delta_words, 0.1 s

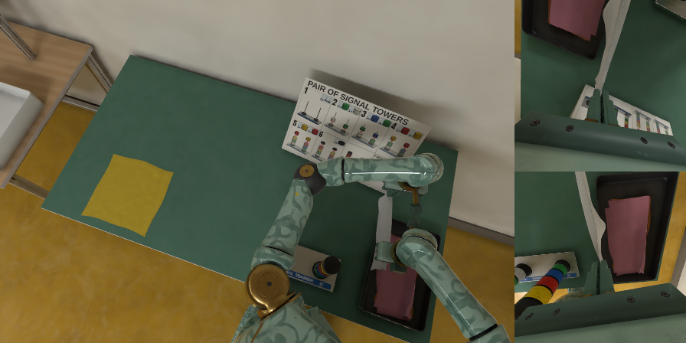R 372 1006 107, 1 100 0, 98 -1 -20, 2. L 417 1009 307, -1 100 0, -98 -1 20, 2. Base. Camera 2005, 0 94 35, 100 0 0

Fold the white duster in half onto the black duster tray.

R left 1 near 1 tipaway 0 open 1 L up 1 tipaway 0 open 2 B514476466
